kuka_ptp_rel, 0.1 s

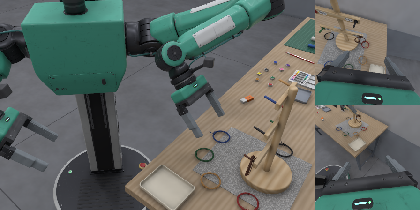R joints 59 25 -32 110 -94 87 -30, 562 -31 1110, 11 78 -62, 98 2 21, 110. L joints -32 118 42 140 -112 92 116, 471 379 1079, 51 47 -72, 72 -70 5, 110. Torso joints 591. Camera 1062 173 1611, -79 8 -61, 11 99 0

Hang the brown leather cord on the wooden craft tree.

END
